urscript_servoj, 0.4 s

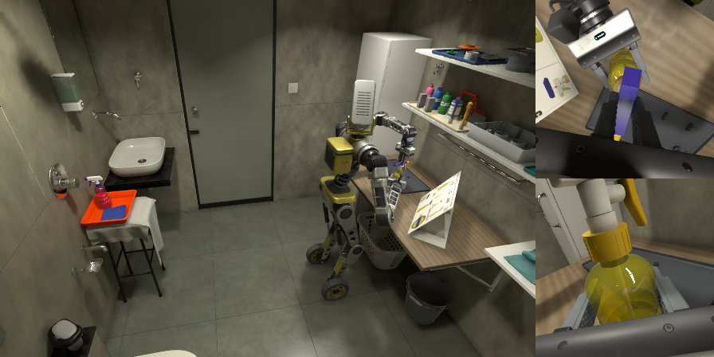R joints -1 35 -41 122 -140 12 -15, 379 -5 941, 60 79 -10, 80 -61 0, 60. L joints 99 12 -86 101 -81 93 -78, 366 -21 1059, 0 -1 -100, -21 98 -1, 18. Torso joints 447. Base. Camera -812 -1464 2003, 17 82 -54, 98 -21 0
servoj([-0.0189, 0.6156, -0.7098, 2.1313, -2.4351, 0.2063, -0.2645]) # right
rq_move(116) # right
servoj([1.7215, 0.2180, -1.5094, 1.7647, -1.4113, 1.6286, -1.3697]) # left
rq_move(213) # left
set_torso([0.447])
set_base([0.000, 0.000, 0.0000])

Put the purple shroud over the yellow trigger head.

servoj([-0.0185, 0.6152, -0.7099, 2.1303, -2.4339, 0.2062, -0.2633]) # right
rq_move(138) # right
servoj([1.7213, 0.2174, -1.5095, 1.7635, -1.4109, 1.6294, -1.3701]) # left
rq_move(255) # left
